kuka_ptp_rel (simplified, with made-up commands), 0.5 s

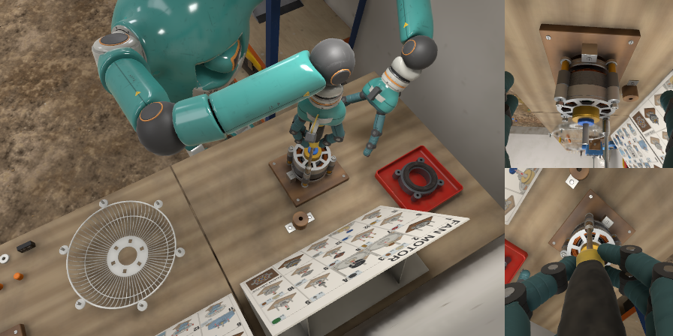R joints 129 45 -69 79 106 -104 -143, 527 -45 249, 0 1 -100, -88 -48 0, 15, tips 0 -17 145, 12 15 146, -12 16 146. L joints 119 70 -90 92 -45 65 23, 527 108 134, -13 -56 -82, 97 -24 1, 126, tips 0 75 146, 12 -74 147, -12 -74 147. Torso joints 387. Base. Camera 762 -419 930, -36 30 -88, 68 73 -3

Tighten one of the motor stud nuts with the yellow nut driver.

R: PTP_REL {A1 -0.45, A2 0.04, A3 -0.05, A4 0.46, A5 -0.26, A6 0.39, A7 0.19}
R: GRIP(0.5)
